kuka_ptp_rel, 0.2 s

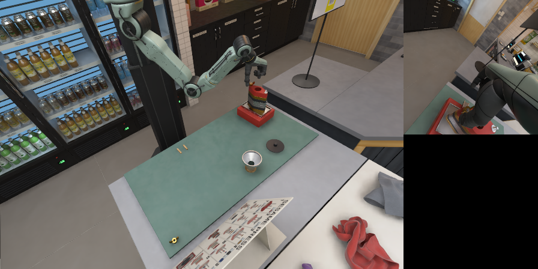R joints -59 32 107 32 -111 -35, 269 538 1069, 0 1 -100, -40 92 1, 52, tips 17 6 148, 20 103 150, 8 52 89, -13 48 79. Torso joints 678. Base. Camera 1157 56 1685, -68 12 -72, 27 96 -10

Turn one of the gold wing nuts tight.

PTP_REL {A1 -1.63, A2 0.18, A3 -0.55, A4 -0.63, A5 0.43, A6 0.59}
GRIP(52.6)
SET_thumb({thumb_x 1.5, thumb_y 0.3, thumb_z -0.1})
